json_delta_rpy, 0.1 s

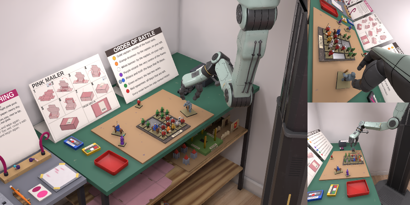R 301 -449 105, 9 -19 -98, 99 9 7, 21, tips 19 28 148, 20 84 150, 8 52 86, -13 49 77. Base. Camera 287 1518 1370, 8 -83 -55, -100 -9 -1

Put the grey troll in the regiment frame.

{"arm": {"position": {"x": 0.4, "y": -0.3, "z": 0.2}, "rotation": {"roll": -0.3, "pitch": 0.1, "yaw": -7.2}}}
